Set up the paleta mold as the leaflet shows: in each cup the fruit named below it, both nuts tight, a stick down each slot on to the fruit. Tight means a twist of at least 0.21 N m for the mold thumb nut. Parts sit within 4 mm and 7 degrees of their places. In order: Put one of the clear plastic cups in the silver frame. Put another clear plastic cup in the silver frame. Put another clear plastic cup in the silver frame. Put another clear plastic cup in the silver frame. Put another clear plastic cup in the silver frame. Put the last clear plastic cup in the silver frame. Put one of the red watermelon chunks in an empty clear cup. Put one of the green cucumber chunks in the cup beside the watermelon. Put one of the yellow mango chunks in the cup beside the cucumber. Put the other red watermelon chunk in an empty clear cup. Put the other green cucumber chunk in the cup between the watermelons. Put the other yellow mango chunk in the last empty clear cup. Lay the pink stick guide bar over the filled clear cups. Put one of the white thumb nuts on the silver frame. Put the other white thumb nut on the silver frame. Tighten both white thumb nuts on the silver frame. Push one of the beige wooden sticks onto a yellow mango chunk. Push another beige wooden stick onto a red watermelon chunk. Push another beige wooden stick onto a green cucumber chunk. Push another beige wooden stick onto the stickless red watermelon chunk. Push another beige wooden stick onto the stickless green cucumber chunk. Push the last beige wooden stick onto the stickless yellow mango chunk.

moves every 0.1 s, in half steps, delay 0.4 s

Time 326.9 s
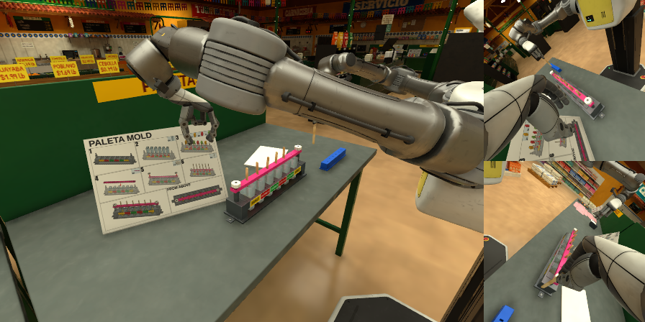C526 R572569487498600497433496426000t517542635i518555635m507547569r489545562e673537522 L469559411500600500414500449041t514478634i525421636m507420635r489457571e500506334

R477538485
R496532496e495520498
R503520501e505510502
hold
hold
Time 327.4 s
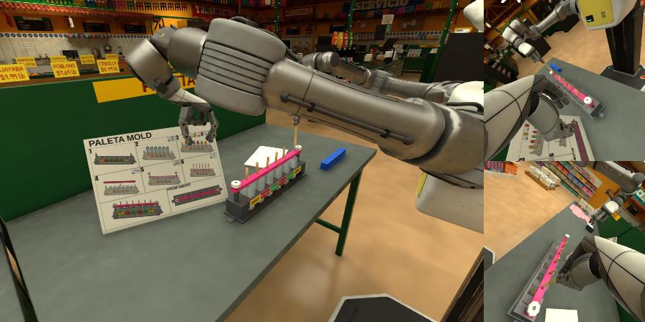C526 R551568475496600495433494426000t517542635i518555635m507548568r489546560e650540520 L469559411500600500414500449041t514478634i525421636m507420635r489457571e500506334

R502496499498500501500
hold
hold
hold
hold
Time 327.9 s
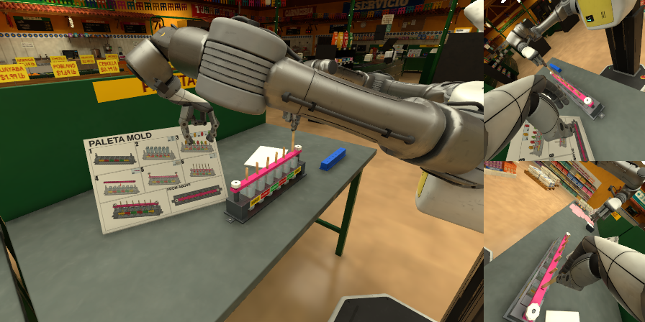C526 R550573475495600495433493426000t517542635i518555635m507548568r489546560e650542520 L469559411500600500414500449041t514478634i525421636m507420635r489457571e500506334

R504500500
hold
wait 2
R501500502500506500500
R497500504500512500500
R496502504500514500500
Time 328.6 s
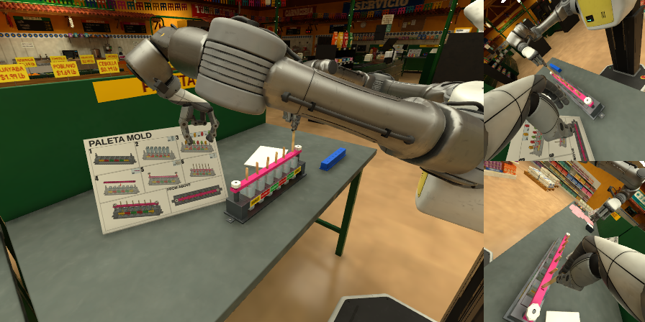C526 R551573475495600494433492426000t517542635i518555635m507548568r489546560e651542520 L469559411500600500414500449041t514478634i525421636m507420635r489457571e500506334

R497502504500512500500
R501506502500508500500t501513496i502488496r500501500
R503508501t501513496
R503510501t501513495
R502510499
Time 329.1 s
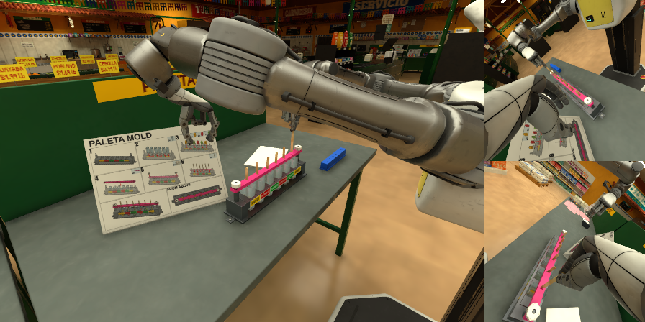C526 R549573476495600495427493432000t517542635i518555635m507548568r489546560e651542520 L469559411500600500414500449041t514478634i525421636m507420635r489457571e500506334

R502508499
hold
R504506498
hold
R503506501
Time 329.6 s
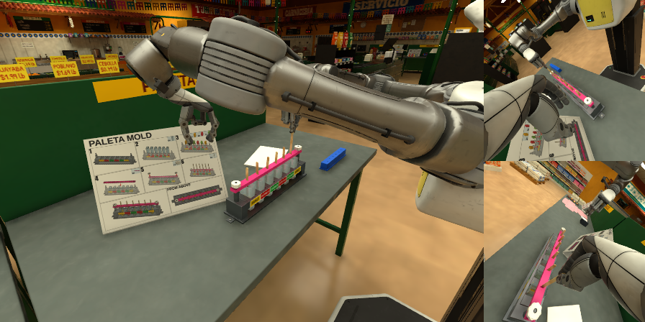C526 R549576476495600495426493433000t517541635i518554635m507548568r489546560e652543521 L469559411500600500414500449041t514478634i525421636m507420635r489457571e500506334

R503506501
hold
R504498498
R504490498
R502486499
R502482499t502514495i502490496
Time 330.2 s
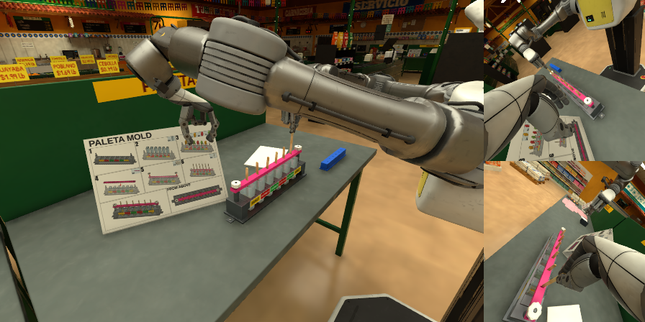C526 R549576476495600495426493433000t517541634i518554635m507548568r489546560e652543521 L469559411500600500414500449041t514478634i525421636m507420635r489457571e500506334

hold
hold
Rt502515495i501492497
hold
hold
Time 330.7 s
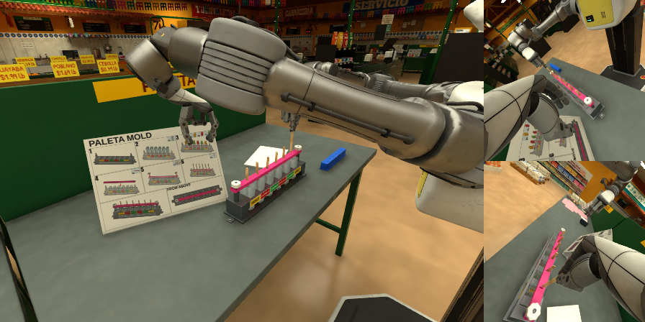C526 R549573476495600495426493433000t517541634i518554635m507548568r489546560e652542521 L469559411500600500414500449041t514478634i525421636m507420635r489457571e500506334

R503498496504504498500
R503500492508506498500
R502500490510508497500
R502500490510508497500
R502502495506504499500
